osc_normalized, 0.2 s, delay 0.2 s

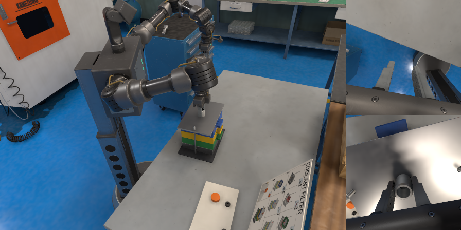R 433 -104 220, 0 0 -100, 38 92 0, 32. L 499 360 276, 0 0 -100, -35 -94 0, 35. Base. Camera 379 -1093 1041, -8 76 -64, 100 2 -9

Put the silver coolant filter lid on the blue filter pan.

[0.003, -0.002, -0.027, 0.000, 0.000, 0.000, 1.00, 0.000, 0.000, 0.000, 0.000, 0.000, 0.000, 0.35, 0.000, 0.000, 0.000]
